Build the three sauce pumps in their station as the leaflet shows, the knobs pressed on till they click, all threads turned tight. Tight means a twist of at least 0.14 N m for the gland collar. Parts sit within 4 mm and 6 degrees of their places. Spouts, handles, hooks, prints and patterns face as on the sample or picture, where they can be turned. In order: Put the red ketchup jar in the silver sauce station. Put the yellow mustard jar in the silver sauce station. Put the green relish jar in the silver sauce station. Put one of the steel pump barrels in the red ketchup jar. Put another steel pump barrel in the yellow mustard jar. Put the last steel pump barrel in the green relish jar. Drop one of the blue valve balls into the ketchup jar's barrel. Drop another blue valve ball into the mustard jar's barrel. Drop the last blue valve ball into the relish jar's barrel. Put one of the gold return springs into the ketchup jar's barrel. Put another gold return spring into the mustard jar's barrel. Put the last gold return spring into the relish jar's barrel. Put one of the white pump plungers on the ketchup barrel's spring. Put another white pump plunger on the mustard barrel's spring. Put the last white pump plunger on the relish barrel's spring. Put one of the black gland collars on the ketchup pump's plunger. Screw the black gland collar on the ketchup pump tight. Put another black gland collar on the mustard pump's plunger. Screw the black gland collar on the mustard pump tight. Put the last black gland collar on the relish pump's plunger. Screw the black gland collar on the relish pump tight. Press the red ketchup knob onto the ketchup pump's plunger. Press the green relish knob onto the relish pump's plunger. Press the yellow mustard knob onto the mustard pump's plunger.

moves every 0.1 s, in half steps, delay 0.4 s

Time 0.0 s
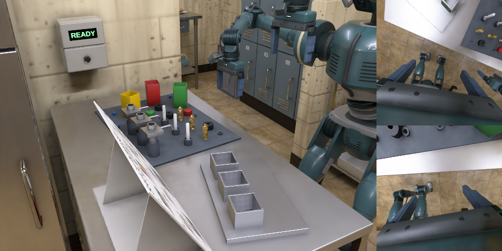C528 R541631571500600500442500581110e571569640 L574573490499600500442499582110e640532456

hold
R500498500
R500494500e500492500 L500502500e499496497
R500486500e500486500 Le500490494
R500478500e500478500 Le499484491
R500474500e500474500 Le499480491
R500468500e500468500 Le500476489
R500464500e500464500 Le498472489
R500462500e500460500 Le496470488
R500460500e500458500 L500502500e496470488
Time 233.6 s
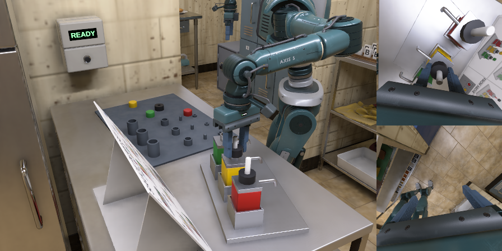C528 R553604701500600500525500597110e625542723 L528618431498600500413498452038e597553461

L501504498498598499500
L501504498498598499500
L501504498498596499500
L501502498497596501500
L501504498497596501500
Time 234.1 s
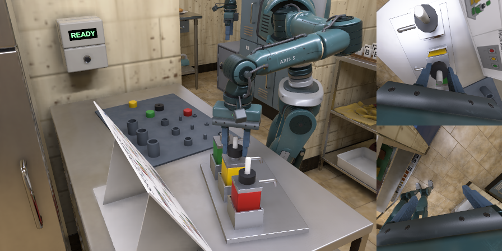C528 R553604701500600500525500597110e625542723 L528618431498600500407498538038e597553461

L501504498498598499500
L501502498498598499500
L501504498498596499500
L501504498498596499500
L501502498498596499500
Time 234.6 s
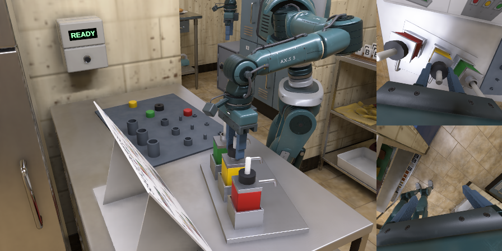C528 R553604701500600500525500597110e625542723 L528618431498600500471499596038e597552461

L501504498498598499500
L501504498497596501500
L501504498497596501500
L501504498498598499500
L501504498498598499500
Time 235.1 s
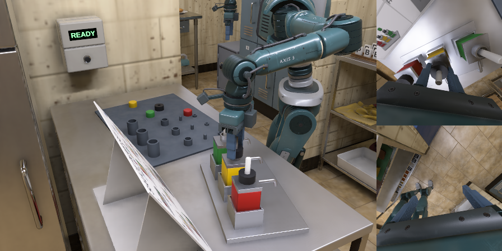C528 R553604701500600500525500597110e625542723 L528618431498600500556501583038e597552461

L501504498498596499500
L501504498499596502500
L501504498500598500500
L501502498498598499500
L499504497497596501500
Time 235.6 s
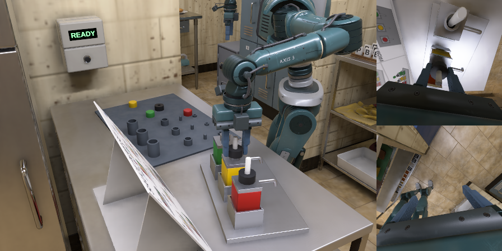C528 R553604701500600500525500597110e625542723 L528618431498600500600502508038e597552461

L501504498499588502500
L501504498499554502500
hold
L498504499498502499500
hold
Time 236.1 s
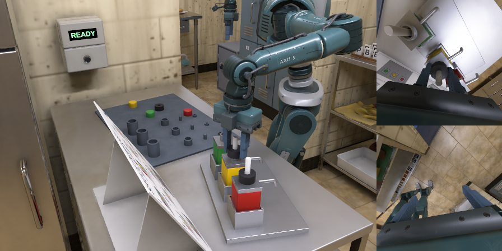C528 R553604701500600500525500597110e625542723 L528619431498600500569501428038e597552461

hold
L500500500500500500500
hold
hold
hold
L500500500500500500510
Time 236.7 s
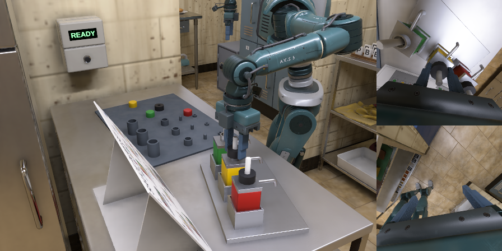C528 R553604701500600500525500597110e625542723 L528619431498600500557501418038e597552461

hold
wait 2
L500500500500494500500
L500502500499458502500
L501502498499416502500
L501502498502392501500
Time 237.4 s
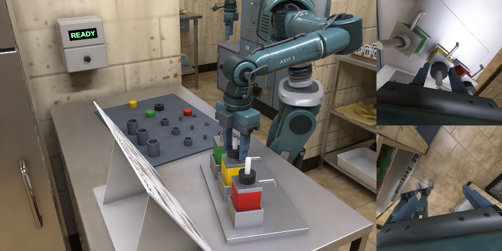C528 R553604701500600500525500597110e625542723 L528619431498600500557501418048e597552461

L498500499502388501500
L498500499500388500500e500502500
L500500500500388500500
L500502500502388501500
L500500500502388501500
